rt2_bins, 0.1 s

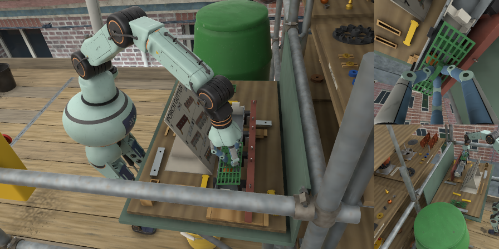R 573 -338 204, 14 1 -99, 99 -1 14, 15, tips 0 -13 148, 14 10 147, -14 10 147. Base. Camera 622 -947 879, -21 73 -65, 98 18 -11

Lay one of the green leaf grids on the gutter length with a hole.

0 127 128 126 127 129 128 255 128 128 128 128 128 128 128 128 128 128 128 128
